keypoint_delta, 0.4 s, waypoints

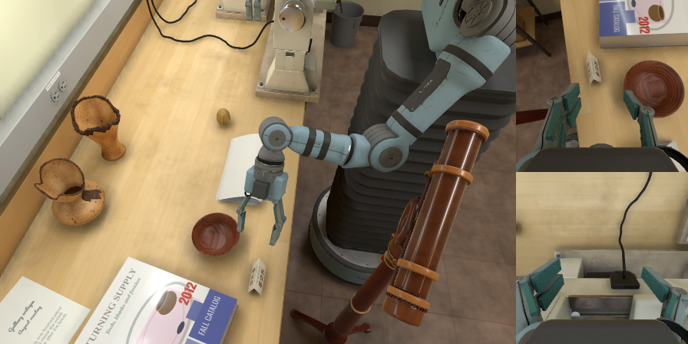R -5 618 1096, 0 100 0, 15 0 99, 120. L -2 743 373, -15 83 -54, -94 5 35, 72. Camera 1744, 0 81 59, 100 0 0

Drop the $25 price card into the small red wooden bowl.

R500500499499500497501500506 L498511458532485464489495504
